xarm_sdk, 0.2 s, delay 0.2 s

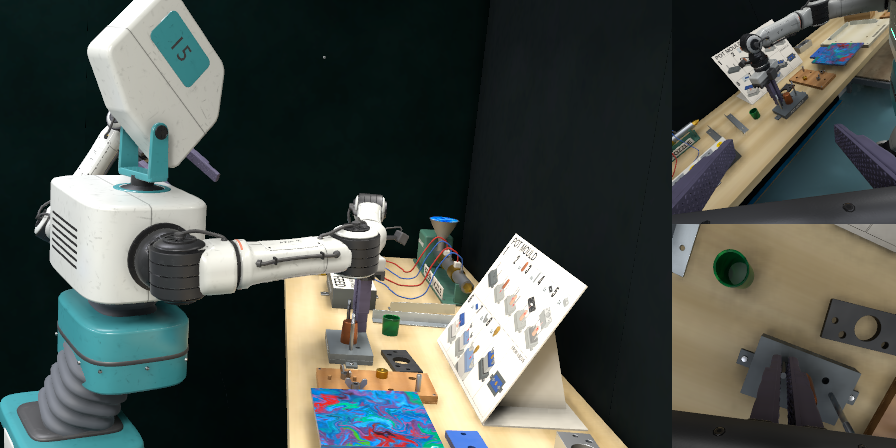R 552 -42 949, 0 0 -100, -27 -96 0, 8. L 314 341 1199, 42 -77 -48, -91 -35 -22, 128. Base. Camera -412 -1364 1493, 54 82 -19, 84 -54 8
right.set_servo_cartesian([551.6, -42.0, 949.4, -180.0, -0.2, -15.7])
right.set_gripper_position(55)
left.set_servo_cartesian([314.1, 341.4, 1199.1, -155.2, -58.3, -90.2])
left.set_gripper_position(850)
base.move(0.0, 0.0, 0.0)

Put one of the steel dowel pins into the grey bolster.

right.set_servo_cartesian([551.9, -42.9, 951.4, -180.0, -0.2, -15.7])
right.set_gripper_position(155)
left.set_servo_cartesian([313.9, 341.2, 1199.0, -155.1, -58.3, -90.3])
base.move(0.1, -0.1, 0.0)
